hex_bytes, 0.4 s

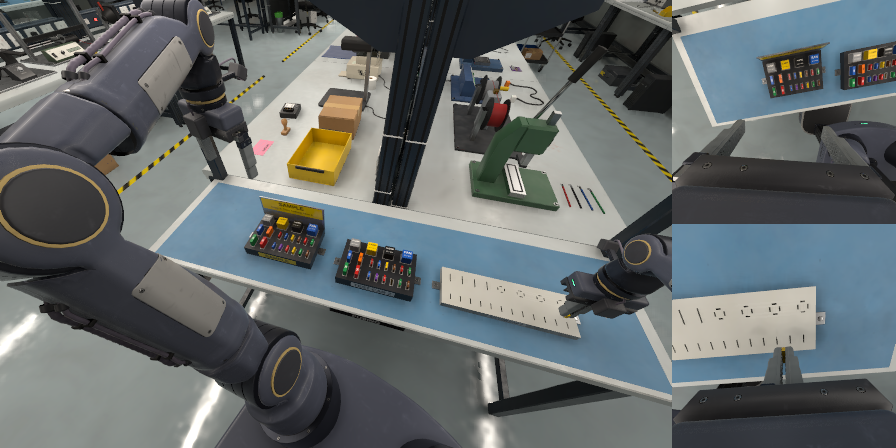R 532 569 228, 0 100 0, 96 0 -27, 4. L -218 312 438, 0 100 0, 85 0 -52, 110. Base. Camera 651, 0 76 65, 100 0 0

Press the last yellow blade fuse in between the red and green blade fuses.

7E631B7BB800800800FFF8007FB802800800800000800800800
